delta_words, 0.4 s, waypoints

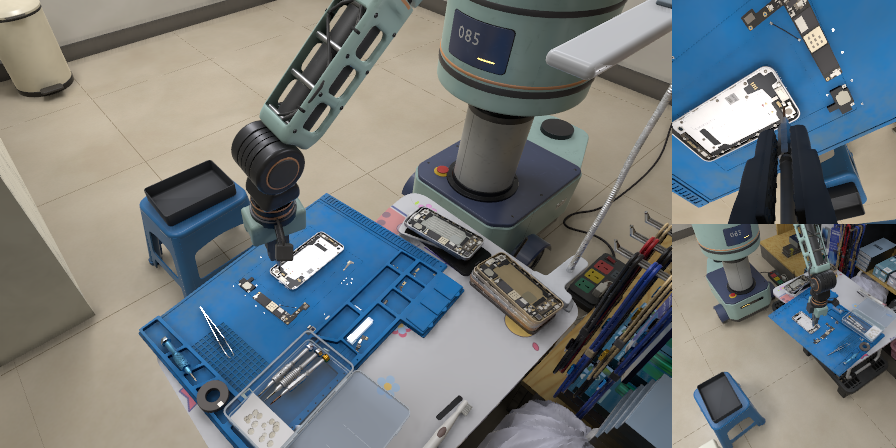R -106 601 509, -5 100 8, -89 0 -46, 10. Camera 1083, -1 71 70, 100 1 0

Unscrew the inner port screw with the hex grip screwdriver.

R down 4 away 1 ccw 12 close 10
